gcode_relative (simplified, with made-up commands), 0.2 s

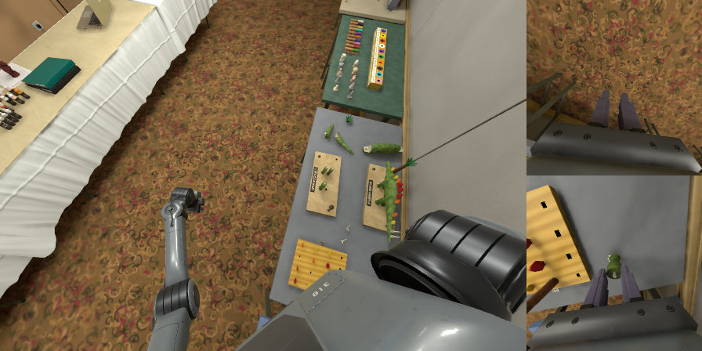R -251 -281 87, 0 0 -100, -82 -57 0, 26. L 531 133 108, 1 -1 -100, 86 -50 1, 20. Base. Camera 206 -31 995, 30 -20 -93, -56 -83 0

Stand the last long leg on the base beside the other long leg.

T1 G91 G1 X0.0 Y0.0 Z0.0 A0.0 B0.0 C0.0 S0.0
